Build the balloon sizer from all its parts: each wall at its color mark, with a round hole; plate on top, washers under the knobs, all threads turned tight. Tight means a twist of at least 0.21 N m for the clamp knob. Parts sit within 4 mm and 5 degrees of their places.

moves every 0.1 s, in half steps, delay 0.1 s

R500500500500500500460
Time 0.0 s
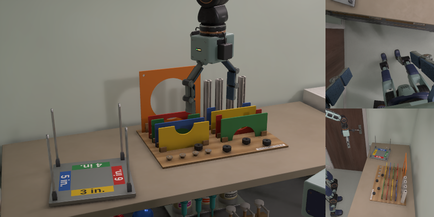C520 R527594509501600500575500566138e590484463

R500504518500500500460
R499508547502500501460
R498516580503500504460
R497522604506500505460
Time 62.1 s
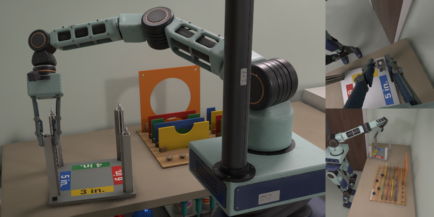C520 R414624531508589455401501483029e495549550

R500510500
R500510500
R500510500
R500510500
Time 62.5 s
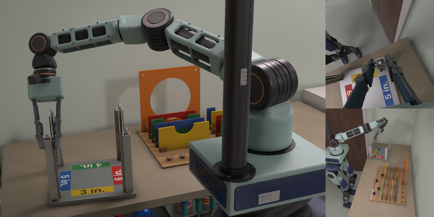C520 R414627531508589455401501483029e495550550

R500510500
R500510500
R500514500
R500500500
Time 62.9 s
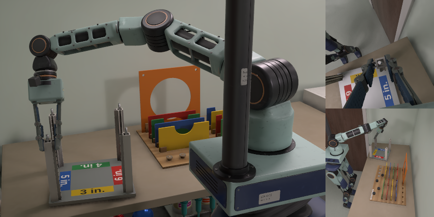C520 R414628531508589455401501483029e494551550

hold
hold
R500500500
hold
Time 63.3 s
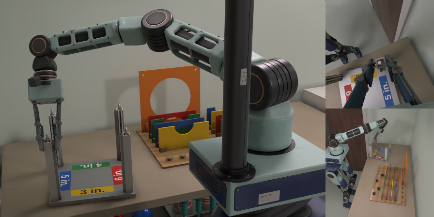C520 R414628531508589455401501483029e495551550

hold
R500500500500500500513
hold
hold
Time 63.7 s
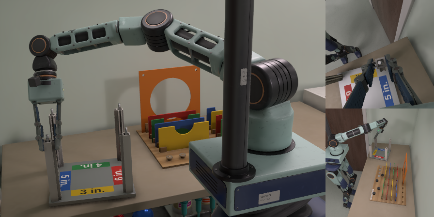C520 R414628531508589455401501483032e494551550

hold
hold
hold
R497480510
R498458521500500500488
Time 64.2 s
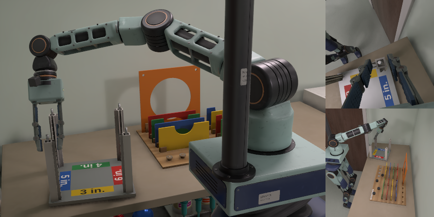C520 R414628531508589455401501483042e494551550

R500442531
R509442540502502501500
R537454556504508500500
R567468572509514500500
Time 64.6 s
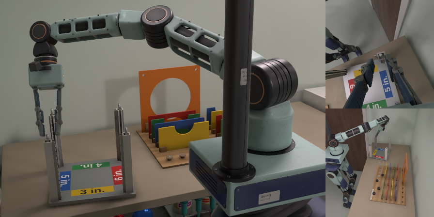C520 R414617538507589455401500484030e495547549

R587488577511520501500
R594504576513526500500e614444546
R597514575516530499500e613448534
R597518571517530497500
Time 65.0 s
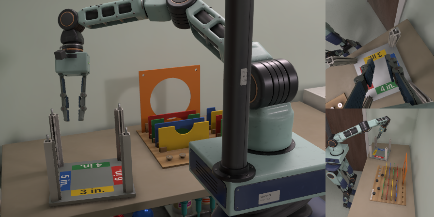C520 R431614554501593462400501499030e516535559

R600520572518532496500
R600522572518532496500
R600524572519534494500
R598524572517536493500
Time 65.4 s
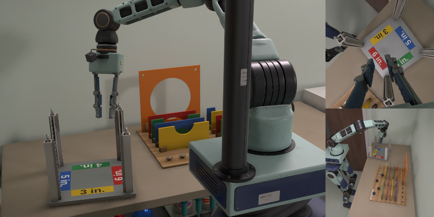C520 R453618570495597476403501523030e537524560

R598524572518536491500
R598526572519536489500e546472485
R598526572517536488500
R598524573515536487500
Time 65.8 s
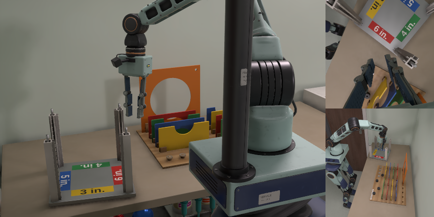C520 R475624585496599490413501549030e549516557

R599524574516538486500
R598524573517538484500
R598524572515538483500
R598524573513538482500
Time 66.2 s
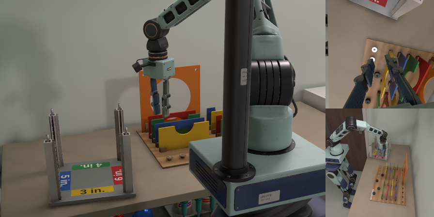C520 R496629601505600502430502572030e554513555

R599524574513538482500
R598524573512536481500e499524520
R585520563508534484500
R572516554507528486500
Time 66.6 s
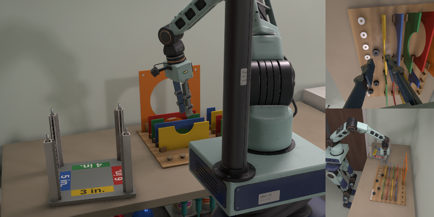C520 R518634617519598507454503589030e554516557

R550512538506520487500
R530508524504512491500
R514504512502506496500
hold
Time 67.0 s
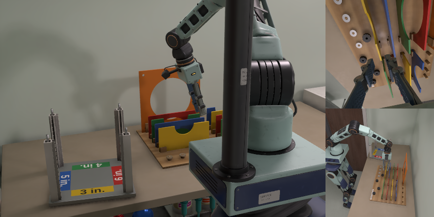C520 R530637625529595507469503595030e553521561

hold
hold
hold
hold
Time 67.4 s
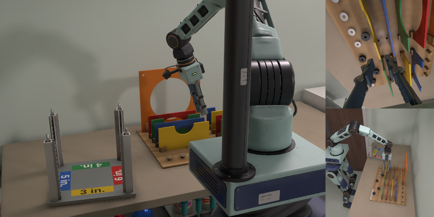C520 R530637626529595507470502595030e553521561

R501526498502498501500
R502552496
R502560496501498503500
R501552498
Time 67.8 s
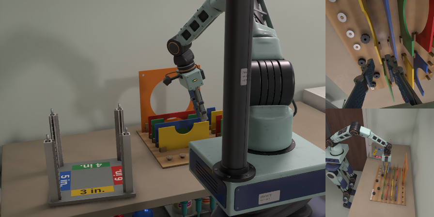C520 R531644625529595508469502595030e552523562

R501542498
R500530500
R500518500
hold
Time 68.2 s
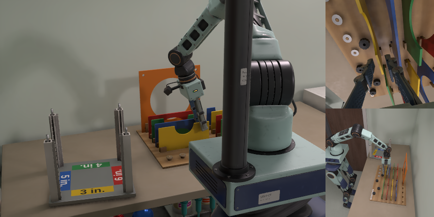C520 R531653625528596508468501595030e551528565

hold
R500498500500500500470
hold
hold
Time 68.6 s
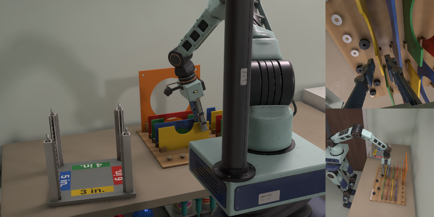C520 R531653625528596508468501595025e551528565

hold
hold
hold
hold
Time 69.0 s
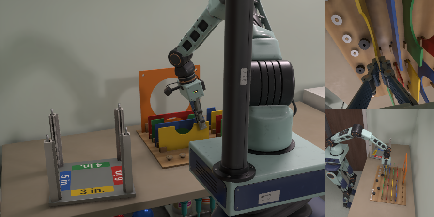C520 R531653625528596508468501595004e551528565

hold
R498476499
R496452496
R487438476e508458475
R474438453e501450467
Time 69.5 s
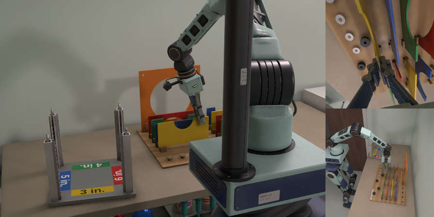C520 R530646624528596509468501595004e552525563

R456434436e490444457
R442432424498502499500e480444454
R436434421498504499500e476450454
R433438420498506499500e474454453
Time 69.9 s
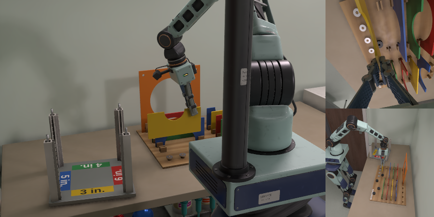C520 R520632610528596509469500595004e550513554

R431440419e474460453
R428442420498504499500e475464456
R430444420e476470459
R428444417497504501500
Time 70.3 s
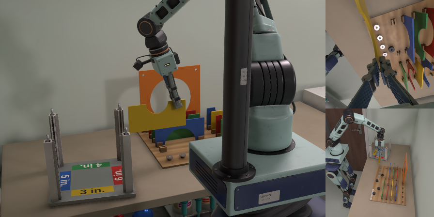C520 R505619593529595508472500596004e544503544

R428446417497504501500
R427448419498504499500
R425450418500506500500
R426454416
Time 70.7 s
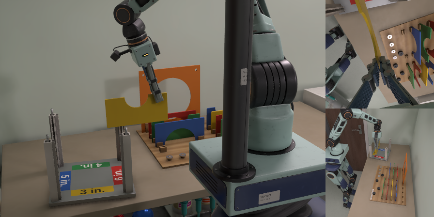C520 R489607575529595507474500597004e538498535

R424456415497504501500
R426458416497504501500
R424464415497504501500
R426468416500504500500
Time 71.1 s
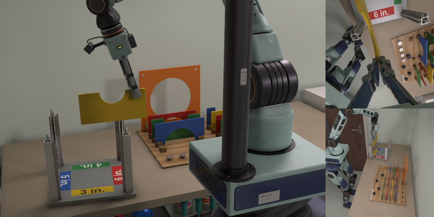C520 R473597557529595506478501597004e531496529

R433478424500504500500e462510495
R445486435499504502500
R462492454
R476496472
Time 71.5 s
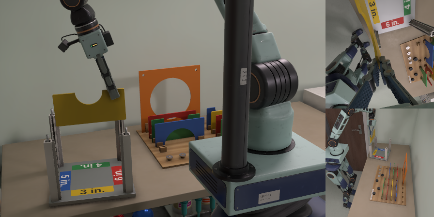C520 R459593541530595506480500598004e523498527

R488500487
hold
R500500500
hold
R500502500
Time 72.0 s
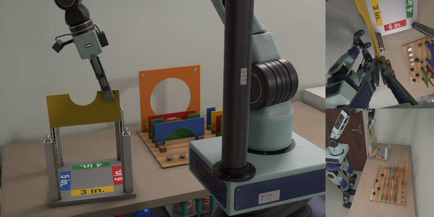C520 R457593539529595505481500598004e520499526

R502520501498502504500
R503540504498502508500
R504546504497502510500
R506538505498502508500
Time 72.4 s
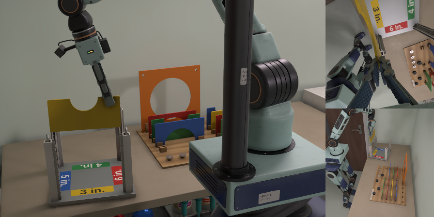C520 R458599539526596504481501598004e521499527

R505526503
R504518502499500502500
R504516500
R504518502500500500500
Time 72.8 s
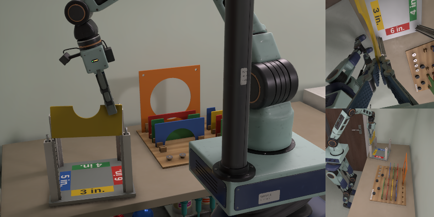C520 R459604540524597503482501598004e522499528

R500522500501500498500
R496530498500500496500
R492544498501500494500
R489556499501500494500
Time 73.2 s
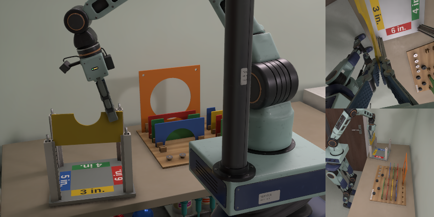C520 R459610540526596503482502598004e519501530

R492572498502500496500
R496586498e467542526
R500592500
R500592500
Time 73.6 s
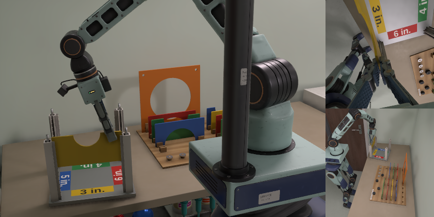C520 R457627539530595504482501598004e511509535

R498586499
R499580497
R500560500
R500542500
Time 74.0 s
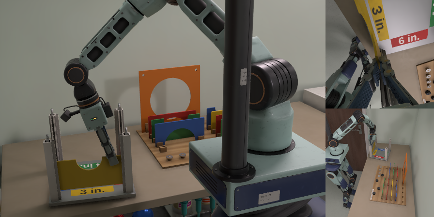C520 R458645539529595504482501598004e504519539

R500528500
R500518500500500500500
R498510499
hold
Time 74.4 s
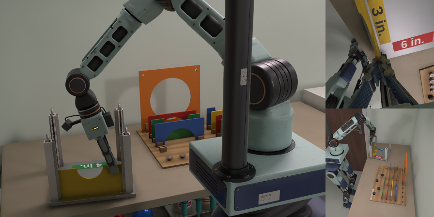C520 R458651539529595504482501598004e501523540

hold
R500500500500500500516
hold
hold
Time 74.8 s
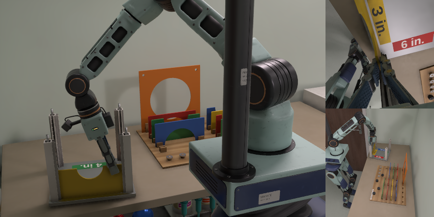C520 R458651539529595504482501598009e501523540

R500500500
hold
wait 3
R500476500
R500450500
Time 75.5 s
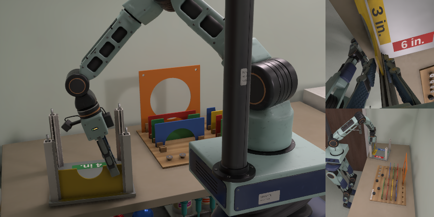C520 R458651539529595504482501598022e501523540

R500426500
R502414501e537456489
R504396502498502499500
R508384506500506500500
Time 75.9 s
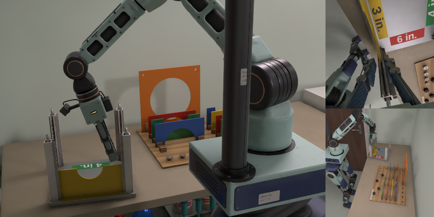C520 R457637539529596505482501598022e507515537

R521386521500518500500
R535394542499530502500
R549414563498542504500
R562436578498550504500
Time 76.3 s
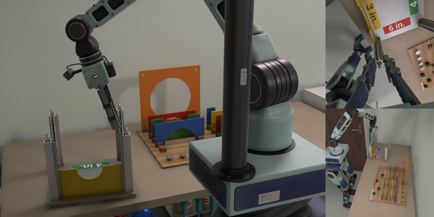C520 R461612544528596501495500600022e519503532

R570458589501554503500
R573476595501558503508
R574490597502562505500
R576500598502564505500e547502523
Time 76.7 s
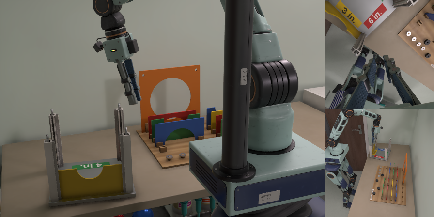C520 R476602562523597491534501594022e532497532

R574510593504564504500e540508527
R572516592505564503500
R571520591505564503500
R569524590505564503500
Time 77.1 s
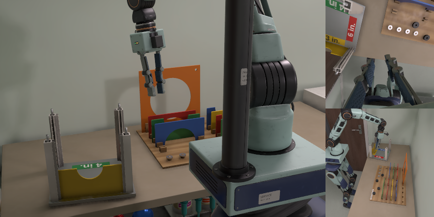C520 R492603582513598485574501567030e541499537

R568528588507564504500
R566530587508564502500
R565532584506562501500
R563534585507562499500
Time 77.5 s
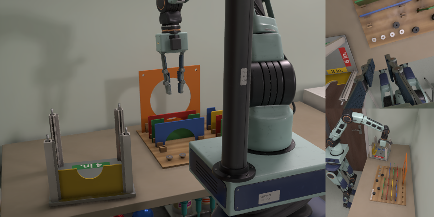C520 R507609602503599485597500524030e546503544

R565536584507564499500
R564538581509564500500
R563540580508564497500
R563542580508564497500
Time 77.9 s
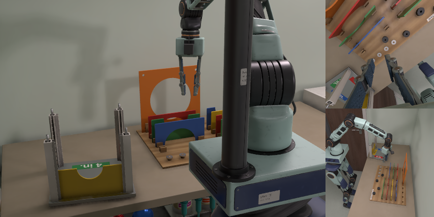C520 R521617620497599489597500476030e550510552

R559544579506564496500
R562544578506564496500
R559546579506562496500
R560546577505562494500
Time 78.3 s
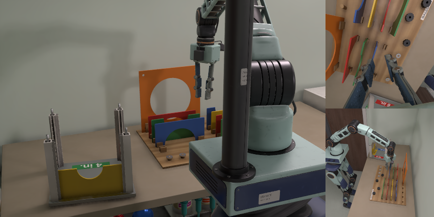C520 R535627637497600495575499433030e551521561

R551542568504556496500
R539536555504546496500
R530526538504534496500
R517516524504520497500
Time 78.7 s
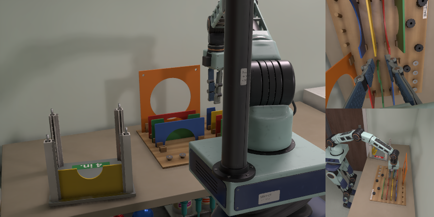C520 R547636652499600498541498409030e552537570

R507506513503510499500
hold
R500500500
hold
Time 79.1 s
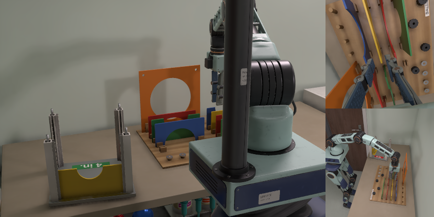C520 R549638655500600499531499405030e552541571

R500504500
R504524502499498497500
R505546503
R504554502
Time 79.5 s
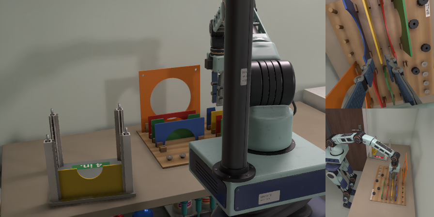C520 R549640655501600499532499405030e552542572

R502550501
R500540500
R500530500
R500516500
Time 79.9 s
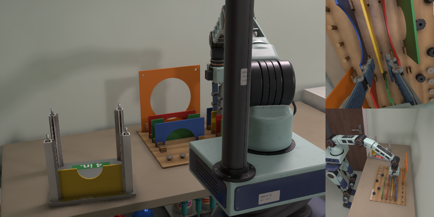C520 R550650655501600499532499405030e552549574

hold
hold
R500500500501500498470
hold
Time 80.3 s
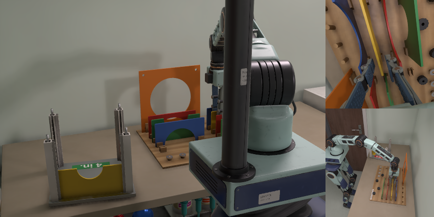C520 R550653655501600499532499405030e552550574

hold
hold
hold
hold
